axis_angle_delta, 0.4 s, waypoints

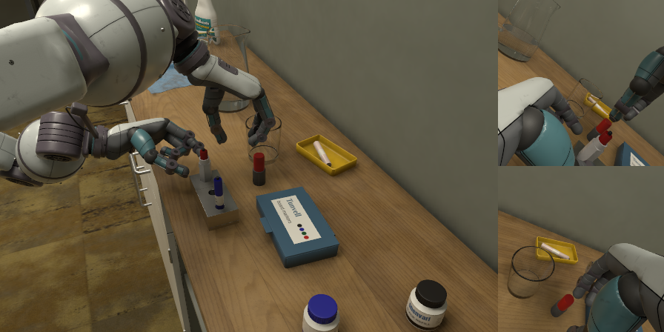R 827 156 128, -1 0 -100, 100 -5 -1, 40, tips 22 28 153, 34 88 155, 9 88 155. L 729 160 70, 78 -50 -38, -54 -84 0, 27, tips 22 -26 153, 22 -91 154, 9 -55 88. Base. Camera 797 -548 556, 6 81 -58, 100 -9 -2

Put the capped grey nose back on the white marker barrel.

right position: 3.8 0.7 -1.7; rotation: 0.08 -0.08 0.99 7.1; gripper: 4.0; thumb: 0.0 0.1 0.0; index: 0.0 0.0 0.0; middle: 0.0 0.0 0.0
left position: -1.5 0.9 0.8; gripper: 2.7; thumb: -0.1 0.1 0.0; index: 0.0 0.0 0.0; middle: 0.0 0.1 0.3
base: 0.0 0.0 0.0
